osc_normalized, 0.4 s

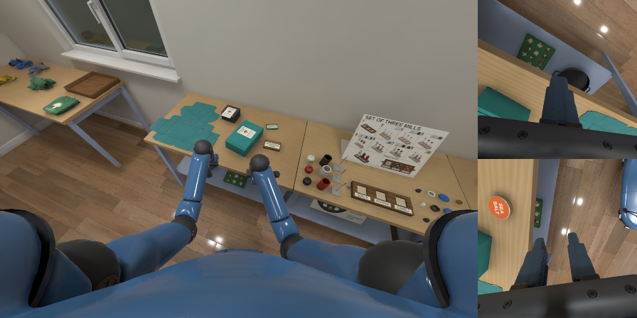R 491 -82 150, 21 0 -98, -98 0 -21, 30. L 565 147 150, 20 0 -98, 0 100 0, 0. Base. Head 0 55. Camera 100 -4 890, 57 0 -82, 0 -100 0

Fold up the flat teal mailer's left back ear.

[0.000, 0.000, 0.000, 0.000, 0.000, 0.000, 0.37, 0.003, -0.003, 0.001, 0.005, -0.003, 0.000, 1.00, 0.143, 0.256, -0.031, 0.000, 0.000]
